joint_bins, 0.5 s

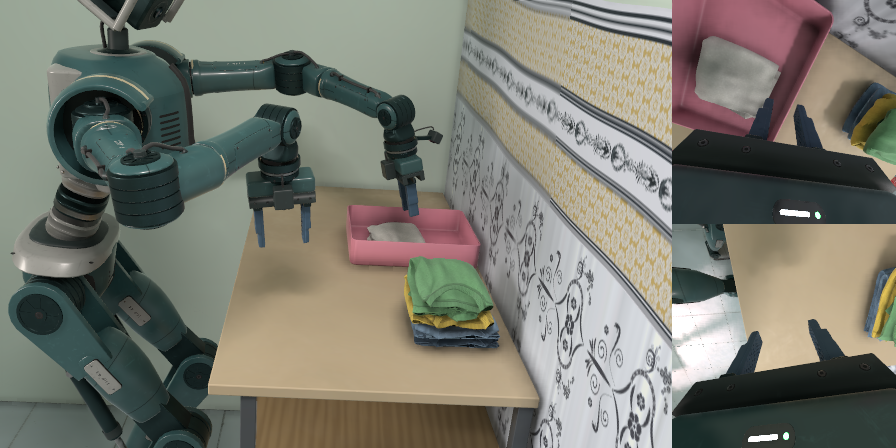R joints 92 71 -84 132 -84 86 -36, 347 -232 164, 8 14 -99, 99 12 10, 66. L joints 97 6 -103 58 91 -75 -117, 615 30 131, 24 1 -97, 19 -98 3, 30. Torso joints 339. Base. Camera 341 -1385 646, 8 93 -37, 100 -6 6

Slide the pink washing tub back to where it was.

128 128 128 128 128 128 128 152 124 119 126 118 124 134 102 70 128 128 128 128
